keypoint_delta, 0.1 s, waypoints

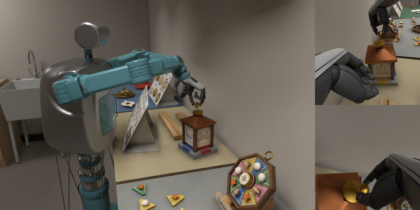R 180 384 1155, -1 100 0, 94 1 -33, 9, tips 15 30 124, 16 64 125, 6 45 62. L 107 396 1358, -30 87 -39, -79 0 61, 15, tips 15 -32 124, 21 -62 125, 4 -62 125. Base. Camera 648, -1 32 95, 100 4 0

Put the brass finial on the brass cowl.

R504503504511499496493499501t501510497i501491497m500500500 L500500499497500503504500497t500501500i500500500 B499500500
